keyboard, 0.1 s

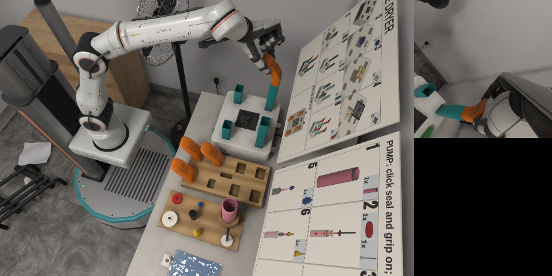R 181 691 686, 51 84 -20, 34 2 94, 27, tips 21 33 176, 21 100 178, 9 63 89, -14 60 80, -31 59 73. Base. Camera 979, -4 87 50, 100 4 0

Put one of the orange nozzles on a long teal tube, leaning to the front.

> f2 x15
